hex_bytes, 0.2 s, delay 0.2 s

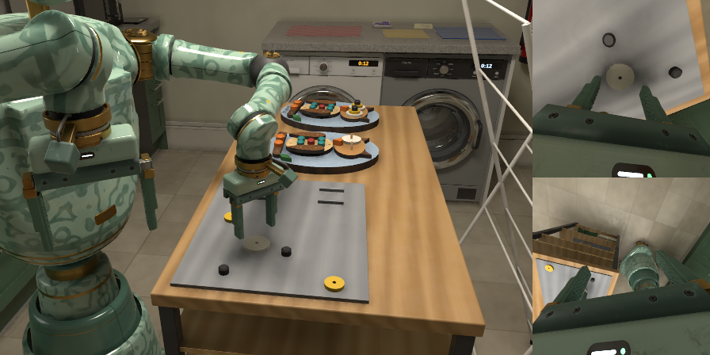R -207 327 513, 0 100 0, -94 0 -35, 110. L -32 536 844, -1 100 -1, -81 -1 -59, 66. Base. Camera 594, -1 45 89, 100 2 0

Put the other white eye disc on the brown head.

80080080080080080000080280089C800800800670800800800
